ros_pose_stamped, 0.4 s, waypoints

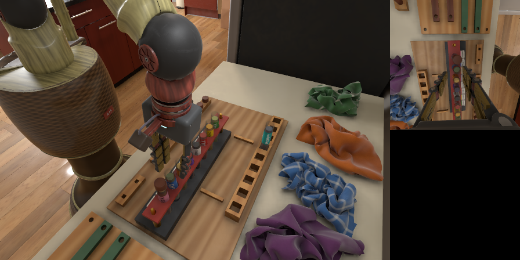R 602 -273 186, -12 2 -99, -97 20 12, 42. Camera 759 -543 595, -25 67 -70, 95 31 -4
pose: {position: {x: 0.6024, y: -0.2727, z: 0.1865}, orientation: {x: 0.632, y: -0.773, z: -0.047, w: 0.038}}
gripper: {position: 0.0416}

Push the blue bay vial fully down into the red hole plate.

pose: {position: {x: 0.5920, y: -0.2739, z: 0.1536}, orientation: {x: 0.634, y: -0.773, z: -0.026, w: -0.010}}
gripper: {position: 0.0422}
